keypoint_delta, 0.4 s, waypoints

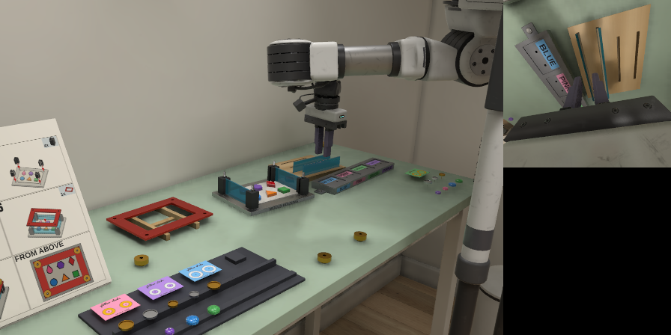R 205 427 1437, 0 100 1, -64 -1 77, 20. Base. Camera 499, 1 32 95, 100 -3 0

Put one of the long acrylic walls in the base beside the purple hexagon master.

R498531499503500500503500500 B500500500
